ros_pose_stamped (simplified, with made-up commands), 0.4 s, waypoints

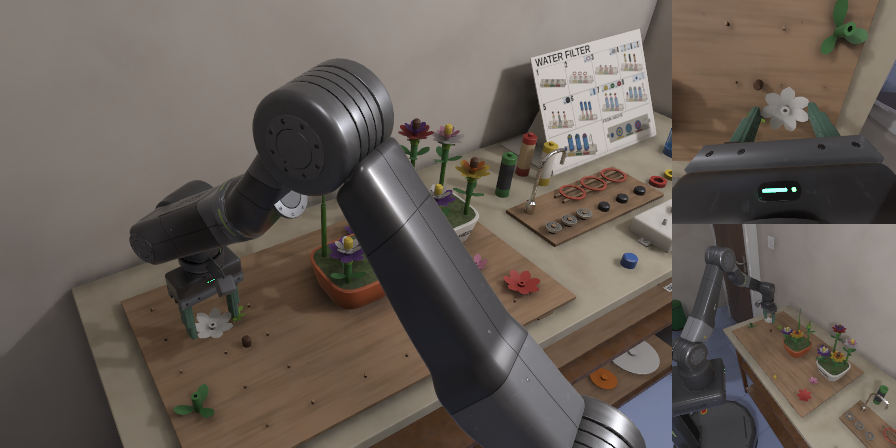R 497 379 84, 0 0 -100, -48 88 0, 68. Base. Camera -200 301 794, 78 -15 -60, -19 -98 0
pose: {position: {x: 0.4966, y: 0.3786, z: 0.0835}, orientation: {x: -0.248, y: 0.969, z: 0.001, w: 0.000}}
gripper: {position: 0.0680}
base: {forward: 0.0000, left: 0.0000, turn_left: 0.000}

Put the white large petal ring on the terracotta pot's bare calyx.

pose: {position: {x: 0.5368, y: 0.2490, z: 0.1755}, orientation: {x: -0.239, y: 0.971, z: 0.003, w: 0.000}}
gripper: {position: 0.0665}
base: {forward: -0.0002, left: 0.0000, turn_left: 0.000}
